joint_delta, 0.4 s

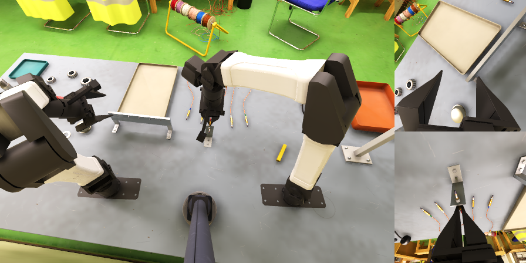R joints 51 16 95 61 104 56, 285 -27 79, 28 -4 -96, 9 100 -1, 7. L joints -40 -18 136 44 54 73, 319 345 109, 56 -29 -77, -81 -38 -44, 75. Camera -92 3 630, 52 2 -85, 4 -100 0

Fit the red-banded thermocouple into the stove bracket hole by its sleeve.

R499500497503494498517
